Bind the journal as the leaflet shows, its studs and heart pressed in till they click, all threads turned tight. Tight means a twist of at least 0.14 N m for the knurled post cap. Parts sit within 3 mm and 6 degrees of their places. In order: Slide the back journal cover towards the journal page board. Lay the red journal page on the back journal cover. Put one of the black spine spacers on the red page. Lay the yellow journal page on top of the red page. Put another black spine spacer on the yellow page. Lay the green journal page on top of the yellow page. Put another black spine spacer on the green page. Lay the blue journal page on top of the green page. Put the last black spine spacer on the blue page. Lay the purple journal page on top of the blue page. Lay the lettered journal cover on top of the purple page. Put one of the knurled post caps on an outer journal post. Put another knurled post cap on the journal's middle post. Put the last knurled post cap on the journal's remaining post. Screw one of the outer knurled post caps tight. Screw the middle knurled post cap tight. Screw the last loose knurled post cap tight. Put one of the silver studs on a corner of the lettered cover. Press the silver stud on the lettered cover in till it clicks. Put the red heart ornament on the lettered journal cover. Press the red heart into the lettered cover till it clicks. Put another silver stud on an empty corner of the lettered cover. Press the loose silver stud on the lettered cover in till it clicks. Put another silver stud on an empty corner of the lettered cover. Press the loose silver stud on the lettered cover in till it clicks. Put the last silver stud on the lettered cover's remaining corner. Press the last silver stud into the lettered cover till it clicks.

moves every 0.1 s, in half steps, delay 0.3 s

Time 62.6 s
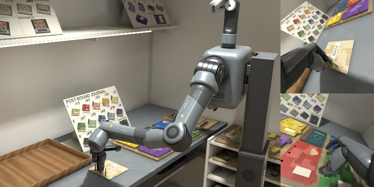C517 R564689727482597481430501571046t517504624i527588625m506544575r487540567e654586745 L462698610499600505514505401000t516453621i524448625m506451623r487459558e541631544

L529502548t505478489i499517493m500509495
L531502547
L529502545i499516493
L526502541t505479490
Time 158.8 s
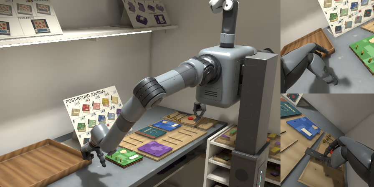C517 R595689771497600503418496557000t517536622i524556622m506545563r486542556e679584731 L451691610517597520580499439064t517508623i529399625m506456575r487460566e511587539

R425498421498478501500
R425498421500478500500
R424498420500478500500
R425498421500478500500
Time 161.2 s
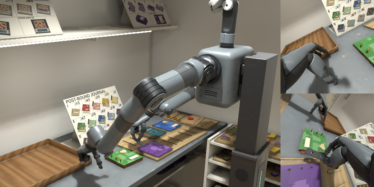C517 R496688666497600499407497463000t517536622i524556622m506545563r486542556e589623727 L450692608516597520580499440064t517508623i529399625m506456575r487460566e511587539

R433502428498480501500
R441506439498484501500
R456510455500488503500
R471512472500492503500
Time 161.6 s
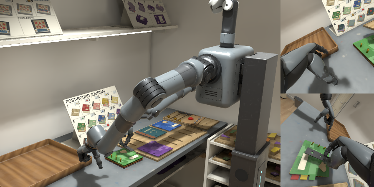C517 R482687651497600499414497450000t517536622i524556622m506545563r486542556e574619716 L450692608516597520580499440064t517508623i529399625m506456575r487460566e511587539

R485512486
R495508496
hold
R501502502
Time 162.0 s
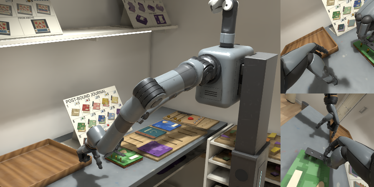C517 R472690640497600498419496441000t517536622i524556622m506545563r486542556e564615701 L450692608516597520580499440064t517508623i529399625m506456575r487460566e511587539

hold
hold
hold
R500502500502498496500e489488496
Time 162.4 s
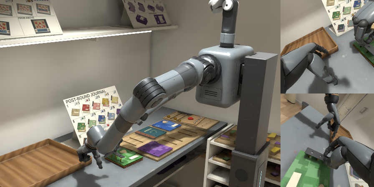C517 R471691640496600498419496441000t517536622i524556622m506545563r486542556e564615701 L450692608516597520580499440064t517508623i529399625m506456575r487460566e511587539

R500506500505498494500e483478490
R500510500507498492500
R500512500507496492500e483482480
R500512500e486484485
R500510503502500499500e491488492
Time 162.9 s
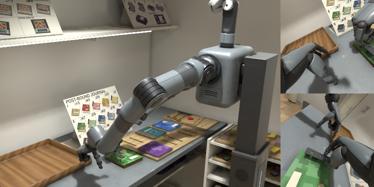C517 R471692640499600500420499441000t517536622i524556622m506545563r486542556e562612699 L450692608516597520580499440064t517508623i529399625m506456575r487460566e511587539

R501506502e492492496
R501504502e494494499
R500502500
hold
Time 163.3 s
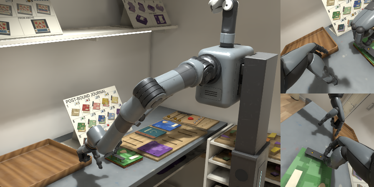C517 R471694640502600503420503439000t517536622i524556622m506545563r486542556e560610697 L450692608516597520580499440064t517508623i529399625m506456575r487460566e511587539

hold
hold
R500504500
R500508500
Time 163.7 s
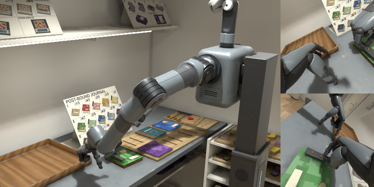C517 R471695640502600503420503440000t517536622i524556622m506545563r486542556e559609697 L450692608516597520580499440064t517508623i529399625m506456575r487460566e511587539

R502514499
R500518500
R500516500
R501510502i500495499
Rt500501500i500498500m500499503r500499502
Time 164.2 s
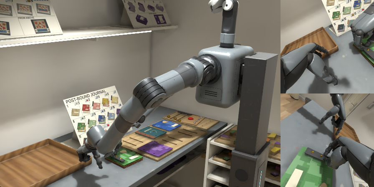C517 R471697640502600503420503440000t517536622i524556622m506545563r486542556e560610694 L450692608516597520580499440064t517508623i529399625m506456575r487460566e511587539

Rt500496501i501504502m500498507r500499505
Rt500492502i501509502m500499507r500496507
Rt500491501i501510502m500499508r500498507
Ri501508501m500500506r500500506
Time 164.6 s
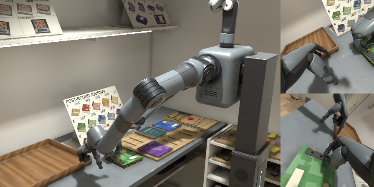C517 R472699640502600503420503440000t517536622i524556623m506545564r486542556e560611694 L450692608516597520580499440064t517508623i529399625m506456575r487460566e511587539

Rt499497500i500502500
hold
R500500500i500499500
hold
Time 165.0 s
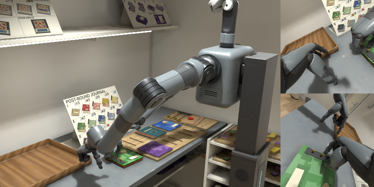C517 R472699640502600503420503440010t517528623i525566625m506543574r487540565e560611694 L450692608516597520580499440064t517508623i529399625m506456575r487460566e511587539

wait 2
R500494500 L503500508
R500486500t500497500i500504500 L510500517t500498501i500501500
R502472503t501491500i501509500 L521498534
R506462508500502500500t500486500i501514500 L530498550500498500500i500501500
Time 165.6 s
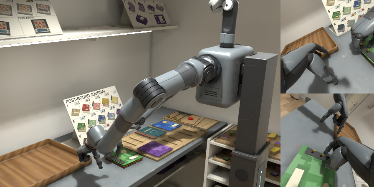C517 R472699640502600503420503440011t516527623i525565625m506543575r487541567e560611693 L450692608516597520580499440064t517508623i529399625m506456575r487460566e511587539

R515460524497506500500t500483500i501517500 L540498565
R526464541497512500500t500482500i502518500 L547500575500498500500
R540478563497518500500t500481500i502518500e536498588 L549498581
R549488578494522499500t500485500i501514500 L550498583500498500500e476504528
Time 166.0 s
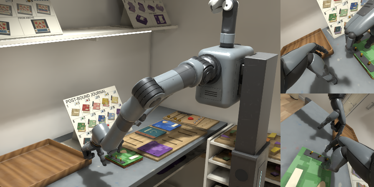C517 R473691642502600502419503441030t517514623i526579625m506543575r487541567e560608702 L456692619516597520580499440062t517507624i528401625m506456575r487460566e510587541

R558496589493524500500 L549498581e476508531
R560500593493524500500 L549498581500498500500e477512533
R560502595494526499500 L550498580e478520537
R561502597494528499500 L549498581500498500500e479524539
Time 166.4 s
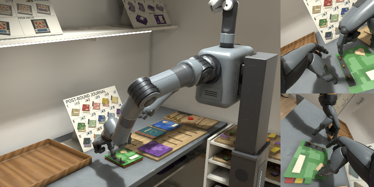C517 R482688658501600499411501454060t516494624i528599625m506543575r487541567e571610722 L467691636516597521581499441062t517506624i528401625m506456575r487460566e505589547

R561502594494528499500 L549500581e481530542
R561504594494526499500 L549500581e482532546
R560502595494526499500 L549498581500498500500e485534549
R560502595494526499500 L549498581e485534554
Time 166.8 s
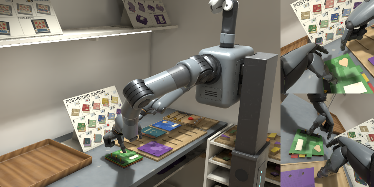C517 R495688678500600494404499473061t516493623i528599625m506543575r487541567e590613736 L477691654516597521582499442062t517506624i528401625m506456575r487460566e500594555

R561502594494526499500 L549498581e489538558
R561502594496526501500 L549498581500498500500e492536562
R558502594496526501500 L550498580e494536565
R558502594494526499500 L549498581e498536570
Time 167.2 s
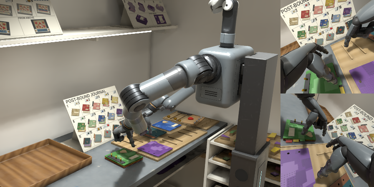C517 R508688699498599490400498493061t516493623i528599625m506543575r487541567e610612745 L488690671516597521582499443062t517506624i528401625m506456575r487460566e497602566

R560502593494526499500 L549500581500498500500e502534572
R560502593494528499500 L549498581e507532575
R558502594494528499500 L550498580e511532574
R558500594496526501500 L549498581501498502500e515528576
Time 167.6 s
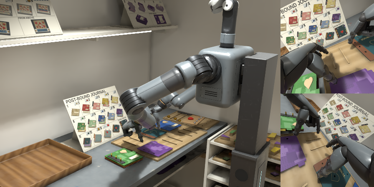C517 R521688719496599487401497513061t516493623i528599625m506543575r487541567e627607748 L499690689516596521583499444062t517506624i528401625m506456575r487460566e497609581

R560500593494526502500 L549498581e520526580
R561502594494526502500 L549498581e523522580
R558502594494526499500 L549498581500498500500e528520579
R557502592494526499500 L548498579e533516580
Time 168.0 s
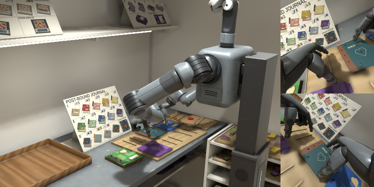C517 R532688737493598484405498530061t516493623i528599625m506543575r487541567e638603749 L508690704515596521584499445062t517506624i528401625m506456575r487460566e498614594

R558500594496528501500 L548496579e539512578
R560502593496526501500 L548498579501498502500e545510579
R558502589496526501500 L550498580e550506580
R554504585496524501500 L548498577500498500500e552502576
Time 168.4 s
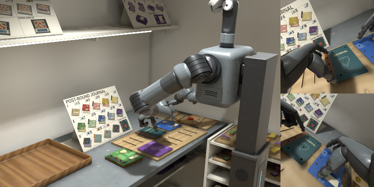C517 R547688760488598482414499551061t516493623i528599625m506543575r487541567e650595748 L520689724515597521584498446062t517506624i528401625m506456575r487460566e507619615

R546512571496520501500 L543502570500498500500e554500567
R533518550497516500500 L535506559e553500557
R519520531499510498500 L523510540e545500539
R508520514 L514510525e531500524
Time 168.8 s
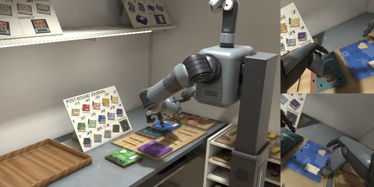C517 R559690778484597481424500565061t516493623i528599625m506543575r487541567e654592747 L530689740515597521585499447062t517506624i528401625m506456575r487460566e518619632

R502518503 L507510510e514498515
R500512500 L502508503e502494509
hold
hold
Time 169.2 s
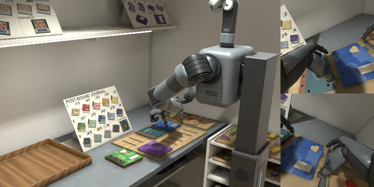C517 R561694782484597481427501569061t516493623i528599625m506543575r487541567e654594747 L534692747514597521585499447062t517506624i528401625m506456575r487460566e525619638

hold
hold
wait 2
R500506497500502500500 L500506500
R499514496 L503512500e502494506
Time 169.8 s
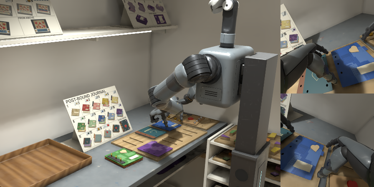C517 R561694782484597481427501568061t516493623i528599625m506543575r487541567e653595747 L534692747514597521585499447062t517506624i528401625m506456575r487460566e525618639

R501522494498504501500 L503520500500502500500e503490510
R499526496 L501526502500504500500e509496508
R499528496501502502500 L503528500e514504505
R499524498 L503524500
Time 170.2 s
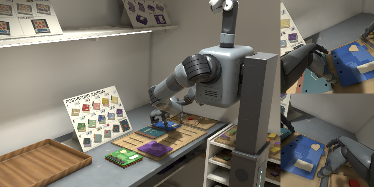C517 R561697781483597481428501570061t516493623i528599625m506543575r487541567e654598746 L535695747514597521585499447062t517506624i528401625m506456575r487460566e525617640

R500516497 L500516500
R498508497 L501508502
R495502494 L505502504
R494502492 L505500506
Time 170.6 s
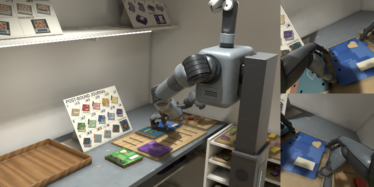C517 R561702781482597481429501570061t516493623i528599625m506543575r487541567e653603744 L535700747515597521584499446062t517506624i528401625m506456575r487460566e528619641

R495502494 L505500506
R495502494 L504500505t500501500
Rt502500500
Li500501500
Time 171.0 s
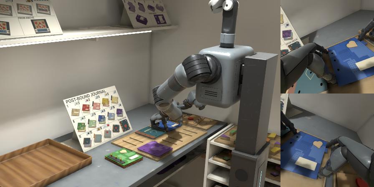C517 R560702780483597481429501570062t515493623i528599625m506543575r487541567e653604744 L536700748515597521584499446062t516506624i528401625m506456575r487460566e530619642

Rt503500501 Lm500500499
Lt501499500m500500498r500500499
Rt503501501 Li500501500
R496498495498500501500t503501500 L504496502
R496492495t502499500i500499500m500500499 L504490502
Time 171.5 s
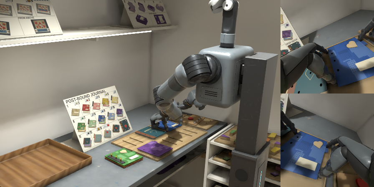C517 R560702780483597481429501570062t515493623i528599625m506543575r487541567e653604743 L536700748514597521584499446062t516507623i528401625m506456575r487460566e530619642

R494480495t501500500r500500499 L502478503e484484502
R494466492 L502466499e470478500
R489458478m500500499 L496458485502502499500e455480487
R481458462 L488458471e444484469
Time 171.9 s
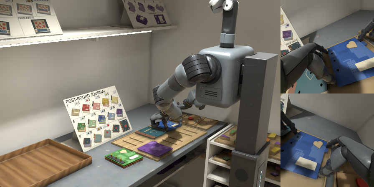C517 R560701780483597481429501571062t516493623i528599625m506543575r487541567e654602744 L535699748514597521584499446061t515507623i528401625m506456573r487460565e528618642

R469466439500500500500 L476466448e433486455
R458476421 L465476431e429488439
R451486409498500501500 L458486419e432490426
R448492401 L455494411499504498500e436488418
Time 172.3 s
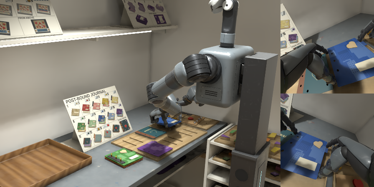C517 R558693775482597481430501571061t515493624i528599625m506543573r487541566e656598744 L533691744515597521584499446061t515507623i528402625m506456573r487460565e517614636

R448494399498500501500 L454498407e443486415
R447494397500502500500 L454498407e449482413
R447494397 L454498407500502500500e456480413
R447496397500500503500 L454498407500504500500e464478409
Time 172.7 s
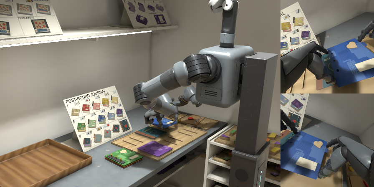C517 R548691756482597481430501572061t515493624i528599625m506543573r487541566e654606742 L523689725515597521583499445061t515507623i528402625m506456573r487460565e503611619

R448496399500500503500 L456498408e471474409
R447494400 L454498407e477470410
R448496399498500501500 L454498407500504497500e484470409
R448496399498502501500 L454496407e490466410
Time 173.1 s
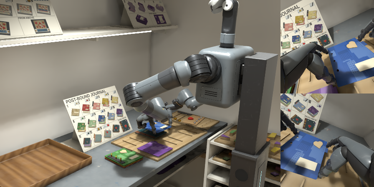C517 R538691735482597482431501573061t515493624i528599625m506543573r487541566e648618737 L512689705515597521583500444061t515507623i528402625m506456573r487460565e495607600

R448496399 L454496407e496464412
R447494400 L454498407500502500500e503462418
R448496399500500500500 L454498407500504500500
R448496399500502500500e429540453 L454498407
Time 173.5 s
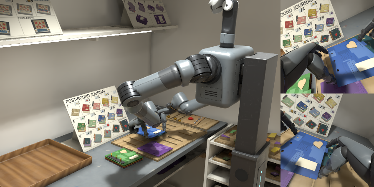C517 R529690717482597482432501574061t515493623i528599625m506543573r487541566e640627732 L503688687516597521582499443061t515507623i528401625m506456573r487460565e492601585

R447496397e427536450 L454498407
R447496400e427530447 L454498407500504500500
R448496401498502501500e429524443 L456496408
R450496405e431518442 L456498413
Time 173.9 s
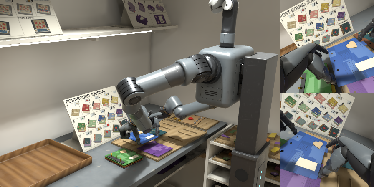C517 R518690696482597482433501574061t515493623i528599625m506543573r487541566e627637723 L492688667515597521581499442061t515507623i528401625m506456573r487460565e494593567

R458500414e439512446 L465504424500502497500
R465504431e452506453 L474508439
R478510454e470504467 L484510462
R487512472498500501500e483502480 L493512480500504500500
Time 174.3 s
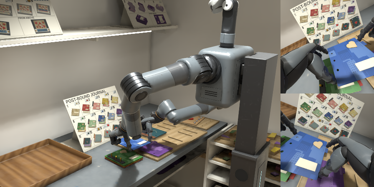C517 R507690674481597482434501575061t514493623i528598625m506543573r487541566e609643708 L480688645515597520581500441061t515506623i528401625m506456573r487460565e501584551

R493510488 L502512496
R496506495 L505508504
hold
hold
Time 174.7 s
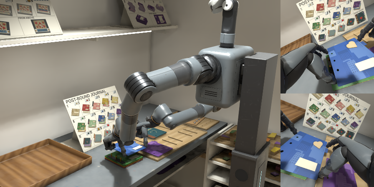C517 R503692666482597482435501576061t514493623i528598625m506543573r487541566e605643704 L476690637516597520580499440061t515506623i528401625m506456573r487460565e503585548

hold
hold
hold
R495498494 L504500502
R493500490 L500502497
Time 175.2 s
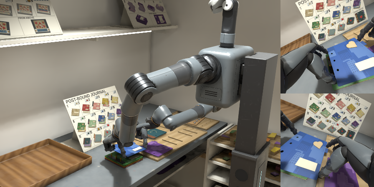C517 R503693666481597482435501576061t514493623i528598625m506543573r487541566e605643704 L476691638516597520580499440061t515506623i528401625m506456573r487460565e503585548

R486500485 L496504491
R483502480500500500500 L492506489502502499500
R483504478 L490508487
R486504481 L493508488
R489506486 L498508494
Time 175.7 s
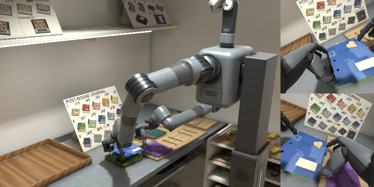C517 R501694664482597482435501576061t514493623i528598625m506543573r487541566e603643701 L474692635516597520580499440061t515506623i528401625m506456573r487460565e504586547

R492508493 L502510499
R495508496 L505510504502502499500
R498506497 L505508504
R498504497 L505506504
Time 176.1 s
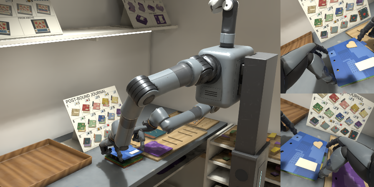C517 R499696661482597483435501576061t514493623i528598625m506543573r487541566e601643699 L472694633516597520580499440061t515506623i528401625m506456573r487460565e505588546

R498502497 L506504505
R498500497500500500500
hold
hold
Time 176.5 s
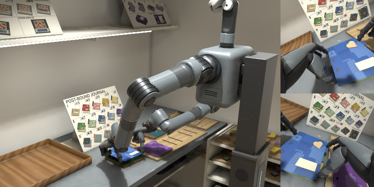C517 R499697661482597483435501576061t514493623i528598625m506543573r487541566e601643699 L472696633516596521580499440061t515506623i528401625m506456573r487460565e506589546

R498502497 L505504504
R498506497 L505508504
R498510497 L506512505500502497500
R498512497 L507514502
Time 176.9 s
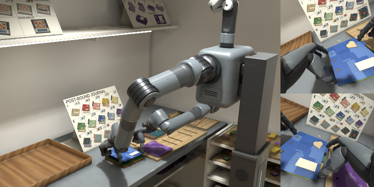C517 R499697661482597483435501576061t514493623i528598625m506543573r487541566e601643699 L472696633516596521580499440061t515506623i528401625m506456573r487460565e506590546

R498512497 L507514502
R498508497 L505510504i500501500
R502502499t502500500i500501500m500500501 L501504502i500500501m500500501
R504500502t502499500i500502500r500500501 L500502497t501502500i500499500r500500501
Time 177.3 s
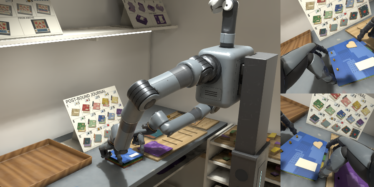C517 R499700661482597483435501576061t514493623i528598625m506543573r487541566e601643698 L472699633517596520580498440061t515506623i528401625m506456573r487460565e506592546

R508498507i500503500 L498500494t501503500i500499500
R507496510t502499500 L494496492i500499500m500500501
R506490508e502498513 L492488493
R505488506 L494486495
